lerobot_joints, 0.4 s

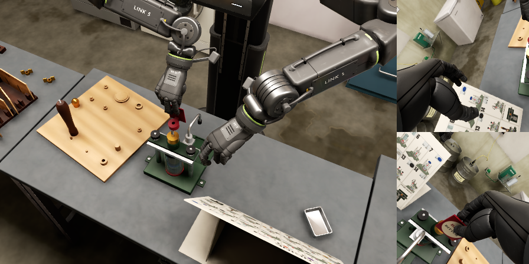R joints 98 15 -106 114 54 -80 103, 463 38 284, 0 -1 -100, 100 5 0, 0, tips 13 32 104, 20 44 105, 5 43 105, -9 35 47, -18 35 42. L joints 114 54 -124 101 99 -37 3, 558 206 321, 0 0 -100, -76 64 0, 50, tips 12 -8 104, 20 -70 106, 5 -71 105, -8 -34 56, -18 -33 50. Torso joints 806. Base. Camera 964 340 985, -53 -25 -81, -45 89 2
{"right_j1.pos": 98.2, "right_j2.pos": 14.9, "right_j3.pos": -106.2, "right_j4.pos": 113.9, "right_j5.pos": 54.2, "right_j6.pos": -80.1, "right_j7.pos": 103.1, "right_grip.pos": 0, "right_thumb_x.pos": 12.9, "right_thumb_y.pos": 32.4, "right_thumb_z.pos": 103.9, "right_index_x.pos": 20.2, "right_index_y.pos": 43.6, "right_index_z.pos": 105.0, "right_middle_x.pos": 4.8, "right_middle_y.pos": 42.9, "right_middle_z.pos": 105.2, "right_ring_x.pos": -8.5, "right_ring_y.pos": 35.2, "right_ring_z.pos": 47.1, "right_little_x.pos": -18.4, "right_little_y.pos": 35.4, "right_little_z.pos": 42.5, "left_j1.pos": 114.1, "left_j2.pos": 53.6, "left_j3.pos": -123.6, "left_j4.pos": 101.4, "left_j5.pos": 99.5, "left_j6.pos": -37.1, "left_j7.pos": 3.0, "left_grip.pos": 62, "left_thumb_x.pos": 12.5, "left_thumb_y.pos": -8.2, "left_thumb_z.pos": 104.5, "left_index_x.pos": 20.4, "left_index_y.pos": -70.4, "left_index_z.pos": 105.7, "left_middle_x.pos": 4.9, "left_middle_y.pos": -70.6, "left_middle_z.pos": 105.4, "left_ring_x.pos": -7.9, "left_ring_y.pos": -33.6, "left_ring_z.pos": 55.6, "left_little_x.pos": -17.6, "left_little_y.pos": -32.8, "left_little_z.pos": 49.8, "t1.pos": 806.3, "forward.pos": 0.0, "left.pos": 0.0, "turn_left.pos": 0.0}

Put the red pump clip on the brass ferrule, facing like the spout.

{"right_j1.pos": 99.1, "right_j2.pos": 14.1, "right_j3.pos": -107.5, "right_j4.pos": 113.1, "right_j5.pos": 54.6, "right_j6.pos": -79.1, "right_j7.pos": 104.3, "right_grip.pos": 0, "right_thumb_x.pos": 13.8, "right_thumb_y.pos": 45.7, "right_thumb_z.pos": 98.9, "right_index_x.pos": 18.4, "right_index_y.pos": 36.5, "right_index_z.pos": 102.4, "right_middle_x.pos": 5.0, "right_middle_y.pos": 35.9, "right_middle_z.pos": 101.6, "right_ring_x.pos": -8.6, "right_ring_y.pos": 35.3, "right_ring_z.pos": 47.0, "right_little_x.pos": -18.1, "right_little_y.pos": 35.5, "right_little_z.pos": 42.3, "left_j1.pos": 114.2, "left_j2.pos": 53.6, "left_j3.pos": -123.5, "left_j4.pos": 101.4, "left_j5.pos": 99.6, "left_j6.pos": -37.3, "left_j7.pos": 2.9, "left_grip.pos": 62, "left_thumb_x.pos": 12.6, "left_thumb_y.pos": -8.1, "left_thumb_z.pos": 104.4, "left_index_x.pos": 20.3, "left_index_y.pos": -69.8, "left_index_z.pos": 105.7, "left_middle_x.pos": 4.9, "left_middle_y.pos": -70.8, "left_middle_z.pos": 105.5, "left_ring_x.pos": -8.0, "left_ring_y.pos": -33.6, "left_ring_z.pos": 55.7, "left_little_x.pos": -17.4, "left_little_y.pos": -32.4, "left_little_z.pos": 49.5, "t1.pos": 804.9, "forward.pos": 0.1, "left.pos": 0.0, "turn_left.pos": 0.0}
